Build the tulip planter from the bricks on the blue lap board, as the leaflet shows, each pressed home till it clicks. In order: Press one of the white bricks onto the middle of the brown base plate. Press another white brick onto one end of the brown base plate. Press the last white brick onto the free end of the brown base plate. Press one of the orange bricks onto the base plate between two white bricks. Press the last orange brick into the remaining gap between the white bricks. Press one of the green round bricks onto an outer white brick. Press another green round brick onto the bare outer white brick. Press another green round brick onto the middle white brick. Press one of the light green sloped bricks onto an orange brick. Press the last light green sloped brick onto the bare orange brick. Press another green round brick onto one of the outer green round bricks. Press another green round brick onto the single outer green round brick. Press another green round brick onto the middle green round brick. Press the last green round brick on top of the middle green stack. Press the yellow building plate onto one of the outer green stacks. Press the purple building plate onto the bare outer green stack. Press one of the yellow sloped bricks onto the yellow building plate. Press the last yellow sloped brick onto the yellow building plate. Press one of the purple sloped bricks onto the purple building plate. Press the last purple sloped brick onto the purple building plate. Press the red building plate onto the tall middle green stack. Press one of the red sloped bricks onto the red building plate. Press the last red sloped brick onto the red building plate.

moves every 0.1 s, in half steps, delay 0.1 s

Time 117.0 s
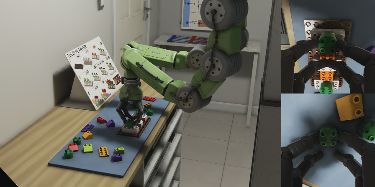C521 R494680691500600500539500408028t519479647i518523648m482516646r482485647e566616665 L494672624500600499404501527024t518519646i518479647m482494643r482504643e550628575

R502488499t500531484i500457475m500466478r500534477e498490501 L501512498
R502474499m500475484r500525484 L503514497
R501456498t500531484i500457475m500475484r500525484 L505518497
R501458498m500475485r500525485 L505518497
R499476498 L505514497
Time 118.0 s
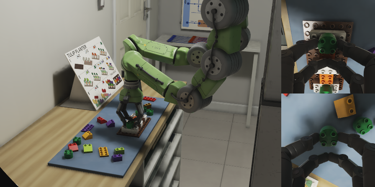C521 R494672691500600500539500408025t519481646i518521646m482505641r482495641e566613665 L494674624500600499404500527024t518519646i518478646m482494643r482504643e550628575

R502476454500480500500 L501502498i500499500m500499500r500501500
R505474432500472500500 L501500498t500502500i500499500m500499500r500501500
R505472418500468500500 Lt500502500i500499500m500499499r500501499
R506476414499466498500 L501494498t500503500i500499500m500498500r500502500
R506480414499464498500 L501478496502498499500t500508500i500493500m500486501r500515502
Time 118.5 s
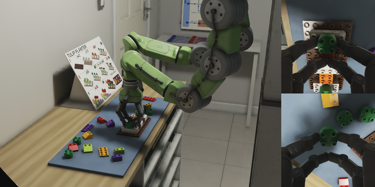C521 R494666676500600501558501419025t519481646i518521646m482505641r482495641e570612659 L494674624500600499404501527030t518522646i518475647m482491644r482506643e550628575

R505484412498464499500 L499464488504496501500t500509500i500491500m500482502r500520503
R505486412498464501500 L491464453512484499500t500506500i500494499m500483502r500519502
R505488412498464501500 L483472415520470497500t500501500i500499499r500512501
R507492411500464500500 L479484392524462496500i500503500m500495501r500506501
R505496410500464500500 L478490388526462497500
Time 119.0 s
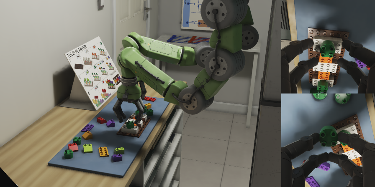C521 R495663653500600500581500442025t519481646i518521646m482505641r482495641e572610654 L491667613501600510401500512045t518530646i518469646m482473646r482527646e554629567

R505504412500464500500e495494481 L478498390525462500500
R504514416498466499500e493494481 L479504392526462503500m500499500
R505528434498472499500 L481514398524464504500e536512480
R502538454498480501500 L483522407520466505500
R502536477 L487526437512478505500
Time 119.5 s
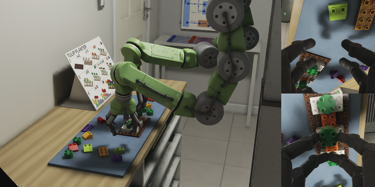C521 R496666633501600501595499468025t519481646i518521646m482505641r482495641e570610649 L485668585493594533402501479042t518529646i518471647m482471646r482529647e564632560

R504530493 L494528469505488503500
R502512501 L498518492
R502504501 L502506499
hold
hold
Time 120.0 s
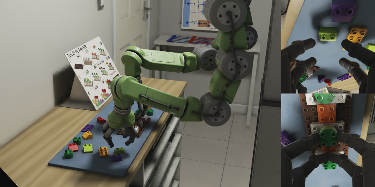C521 R496672631501600500595499470025t519481646i518521646m482505641r482495641e571612649 L484672579489593536404500471042t518529646i518471647m482471646r482529647e565633560

hold
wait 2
R503498503 L502500501
hold
L502498501
hold
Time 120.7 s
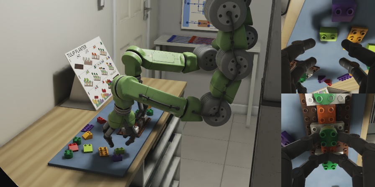C521 R496671631501600500595500470025t519481646i518521646m482505641r482495641e571612649 L484673579489593535404500471042t518529646i518471647m482471646r482529647e566633560

R500500500
L501508504
L499522513
L498528515502500499500
L500524508
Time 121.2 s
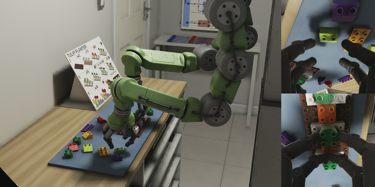C521 R496672631500600500595500470025t519481646i518521646m482505641r482495641e571612649 L483676581490593536404500471042t518529646i518471647m482471646r482529647e566633560

L501516502t500495500i500506500m500505500r500494500
L502510499t500489500i500511500m500510500r500489500
L502504499t500489500i500512500m500511500r500488500
R501504502 L502502499t500489500i500512500m500511500r500488500
R501506502502500501500 Lt500499500i500502499m500508500r500496500
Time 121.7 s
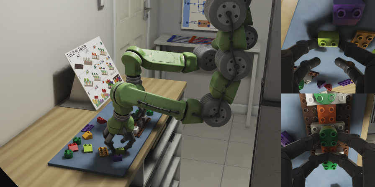C521 R496672631500600500595500470025t519481646i518521646m482505641r482495641e571612649 L483679581489593536404500471028t518522647i518478648m482480646r482519647e566633560

R500506500 L502500501t500488496i500518493m500513495r500486494
R502508499500500500500 L502496501t500477489i500534483m500525486r500474485
R504512501 L502488501t500469483i500544474m500533478r500465476
R504514501 L502472501i500543475m500525484r500474483
R507518502 L502456501t500469484i500545474m500526484r500474484
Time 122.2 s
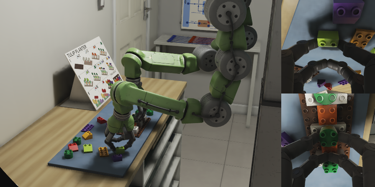C521 R496674631500600501595500470025t519481646i518522646m482505641r482495641e571613649 L483676581489593536404500471024t518519646i518479647m482494641r482504640e566633560

R507520502 L502458499
L500476500
hold
hold
hold
hold
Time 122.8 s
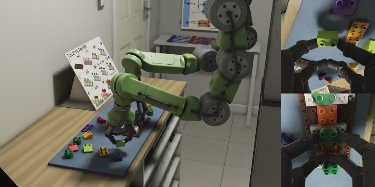C521 R496674631500600501595501470025t519481646i518521646m482505641r482495641e571613649 L483671581489593536404500471024t518519646i518479647m482494641r482504641e565633560

R504508501t500516494i500476491m500487493r500514493
R502504501t500501500i500499500m500499500r500501500 L501496502
R502502501t500499500i500501500m500501500r500499500 L503484510498502501500
R502500499t500499500i500501500m500501500r500499500 L506470523498506501500
R502498499t500498500i500501500m500501500r500499500 L517466554498514499500
R502494501t500498500i500501500m500502500r500498500 L522468581496520499500
R502478501t500491500i500508500m500515502r500485502 L526476597494524500500
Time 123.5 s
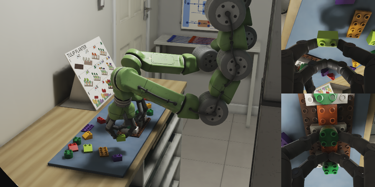C521 R496674631500600501595500470031t519478646i518524646m482508642r482493642e571613649 L485666589492593535403500477024t518519646i518479647m482494641r482504641e563632560

R504462507498500501500t500491500m500518503r500482503 L527482600494524500500
R517452533488494503500t500494500i500505500m500517503r500483503 L528490602493524498500
R534454563479490506500t500499500i500500501m500511502r500489502 L528494602493524498500
R546470585471486508500i500498500 L528496602494526500500
R548488595469484508500t500501500m500503501r500497501 L530498602494526500500
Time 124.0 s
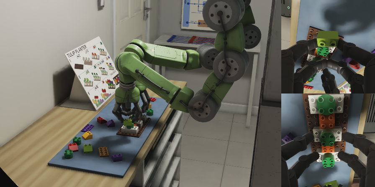C521 R499665637498600493596500473045t519470646i518531647m482526645r482475645e576611652 L491663612499595530400500497024t518519646i518479647m482494641r482504641e557631564

R549502598469484506500r500498501 L528500602496526499500
R549512597468484505500 L525504599496524501500
R545524589470486504500 L524508595496522501500
R539534576474488503500 L524510587496522501500
R526536551484492502500 L519512561496516501500
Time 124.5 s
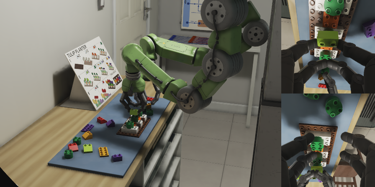C521 R512667663495592462599500487043t519470646i518529647m482529646r482471647e586612658 L499664641506597523402501521024t518519646i518479647m482494641r482504641e548627578

R513530525492494500500 L511514534498508501500
R505518505 L506508513
R501506498502500499500
hold
R501498498 L501500496
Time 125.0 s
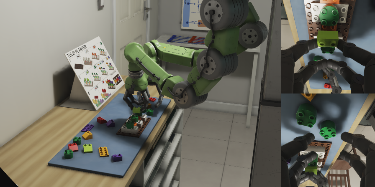C521 R514672668496590456600500491043t519470646i518529647m482529646r482471647e585613660 L501666648507598521404501526024t518519646i518479647m482494641r482504641e547627581

hold
hold
L499500498
L499500496500502500500
hold
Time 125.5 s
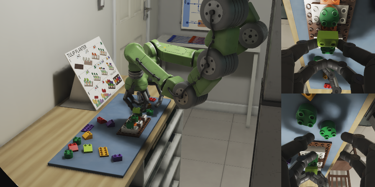C521 R514672668496590456600500491043t519470646i518529647m482529646r482471647e585613660 L501666648507598521404501526024t518519646i518479647m482494641r482504641e547627581

hold
hold
L502502499
L501506498
L501508498
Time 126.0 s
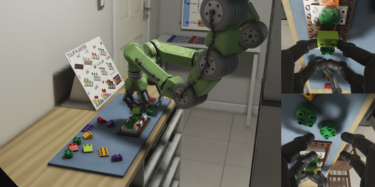C521 R514672668496590457600500491043t519470646i518529647m482529646r482471647e585612659 L501667647507598521404501527024t518519646i518479647m482494641r482504641e547627581

L501508498
L502504501
L503502503502500499500
L502500501508500498500
L501502496515500496500
